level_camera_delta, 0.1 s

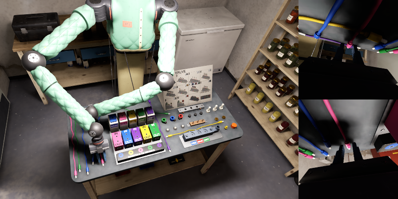R -199 1185 507, 17 87 -47, 94 0 33, 26. L -335 1180 887, -23 71 67, -94 1 -34, 26. Base. Camera 1210, 6 76 65, 100 -8 0

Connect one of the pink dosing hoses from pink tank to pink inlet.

R499507500500500500500 L499508501500500500500 B500500500
